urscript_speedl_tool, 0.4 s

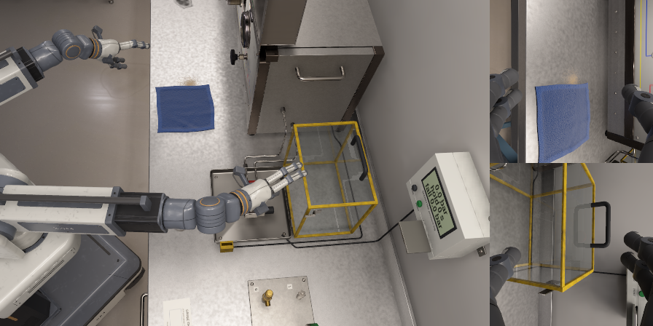R 186 953 464, 77 36 53, 36 -93 10, 106, tips 0 -62 145, 12 61 146, -12 60 146. L -278 1086 977, 60 64 48, 72 -69 3, 106, tips 0 62 145, 12 -61 147, -12 -61 147. Camera 2111, 7 88 47, 100 -8 0

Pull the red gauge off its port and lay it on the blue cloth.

speedl(in_tool([0.057, -0.238, -0.027, 0.11, 0.20, -1.06]), a=5) # right
rq_move(41) # right
set_thumb([0.000, 0.000, 0.000]) # right
set_index([0.000, 0.000, 0.000]) # right
set_middle([0.000, 0.000, 0.000]) # right
speedl(in_tool([0.000, 0.000, 0.000, 0.00, 0.00, 0.00]), a=5) # left
rq_move(41) # left
set_thumb([0.000, 0.000, 0.000]) # left
set_index([0.000, 0.000, 0.000]) # left
set_middle([0.000, 0.000, 0.000]) # left
